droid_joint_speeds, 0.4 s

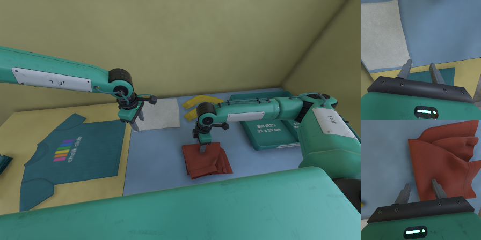R joints 72 44 -94 127 78 -86 -6, 390 -151 25, -14 0 -99, -99 1 14, 58. L joints 118 33 -123 121 -77 65 -31, 471 129 153, 0 0 -100, -94 34 0, 49. Torso joints 563. Base. Head -8 52. Camera 129 -11 587, 61 -8 -79, -14 -99 0

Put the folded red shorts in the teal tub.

[-0.04, -0.01, -0.02, -0.02, -0.05, 0.03, -0.01, 0.48, 0.00, 0.00, 0.00, 0.00, 0.00, 0.00, 0.00, 0.55, 0.000, 0.000, 0.000, 0.000, 0.00, 0.00]
